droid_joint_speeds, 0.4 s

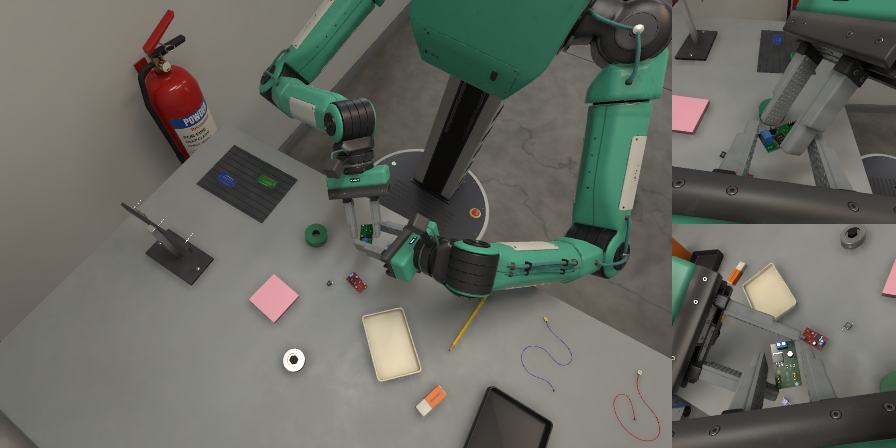R joints 50 17 -52 110 -136 78 42, 594 59 140, 44 55 -71, 52 -80 -30, 34. L joints 39 30 -32 101 92 -75 129, 593 71 134, 3 -86 -51, -100 1 -8, 49. Torso joints 636. Camera 874 206 768, -36 -28 -89, -62 78 0

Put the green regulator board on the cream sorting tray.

[0.05, 0.05, 0.06, 0.11, 0.09, 0.15, 0.09, 0.69, 0.00, 0.01, 0.01, 0.00, 0.01, 0.00, 0.00, 0.64, 0.000]
